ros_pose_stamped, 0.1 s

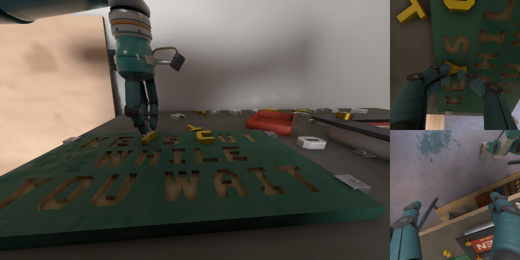R 287 -495 155, 0 -1 -100, 0 100 -1, 126, tips 0 -75 146, 12 74 147, -12 74 147. L 386 212 50, 0 0 -100, -91 -40 0, 11, tips 0 13 143, 12 -15 145, -12 -15 145. Base. Camera 184 31 132, 88 32 -34, 34 -94 0
right_pose: {position: {x: 0.2870, y: -0.4947, z: 0.1548}, orientation: {x: 0.000, y: -1.000, z: 0.005, w: 0.002}}
right_gripper: {position: 0.1261}
right_thumb: {thumb_x: 0.0000, thumb_y: -0.0749, thumb_z: 0.1456}
right_index: {index_x: 0.0115, index_y: 0.0737, index_z: 0.1467}
right_middle: {middle_x: -0.0115, middle_y: 0.0737, middle_z: 0.1467}
left_pose: {position: {x: 0.3865, y: 0.2116, z: 0.0501}, orientation: {x: -0.838, y: 0.546, z: -0.001, w: 0.002}}
left_gripper: {position: 0.0114}
left_thumb: {thumb_x: 0.0000, thumb_y: 0.0132, thumb_z: 0.1428}
left_index: {index_x: 0.0115, index_y: -0.0155, index_z: 0.1446}
left_middle: {middle_x: -0.0115, middle_y: -0.0151, middle_z: 0.1447}
base: {forward: 0.0000, left: 0.0000, turn_left: 0.000}

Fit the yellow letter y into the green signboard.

right_pose: {position: {x: 0.2871, y: -0.4946, z: 0.1545}, orientation: {x: 0.000, y: -1.000, z: 0.005, w: 0.002}}
right_index: {index_x: 0.0115, index_y: 0.0736, index_z: 0.1468}
right_middle: {middle_x: -0.0115, middle_y: 0.0736, middle_z: 0.1468}
left_pose: {position: {x: 0.3873, y: 0.2119, z: 0.0491}, orientation: {x: -0.838, y: 0.546, z: 0.002, w: -0.001}}
left_gripper: {position: 0.0104}
left_thumb: {thumb_x: 0.0000, thumb_y: 0.0158, thumb_z: 0.1436}
left_index: {index_x: 0.0115, index_y: -0.0154, index_z: 0.1452}
left_middle: {middle_x: -0.0115, middle_y: -0.0151, middle_z: 0.1452}
base: {forward: 0.0001, left: -0.0001, turn_left: 0.000}
